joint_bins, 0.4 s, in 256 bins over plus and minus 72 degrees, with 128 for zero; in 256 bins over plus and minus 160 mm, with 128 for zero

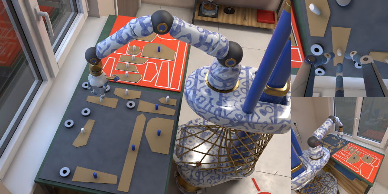R joints -6 57 12 68 -12 57 -45, 633 131 78, 0 0 -100, 44 90 0, 30, tips 0 -23 146, 20 11 147, -20 12 147. Torso joints 520. Base. Camera 229 1014 1233, 12 -61 -78, -98 -20 0

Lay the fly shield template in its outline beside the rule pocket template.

128 133 127 127 127 124 128 35 128 132 128 124 126 128 132 125 128 128 128 128 128
